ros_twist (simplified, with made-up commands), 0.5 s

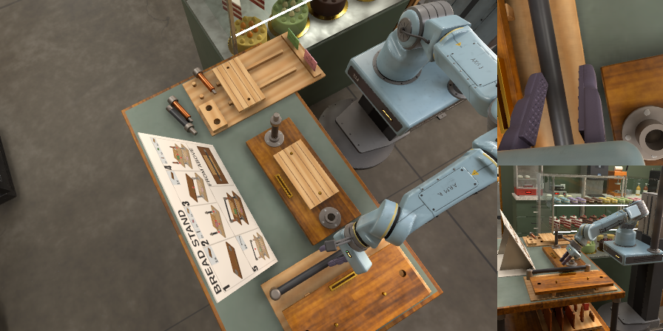R 646 392 81, 67 -5 -74, 0 -100 6, 31. Base. Camera 799 329 853, -11 -30 -95, -87 49 -5

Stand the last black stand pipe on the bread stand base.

twist: {linear: {x: 0.026, y: -0.182, z: 0.142}, angular: {x: -0.11, y: 0.06, z: -0.02}}
gripper: {position: 0.031}
cmd_vel: {linear: {x: 0.000, y: 0.000}, angular: {z: 0.000}}
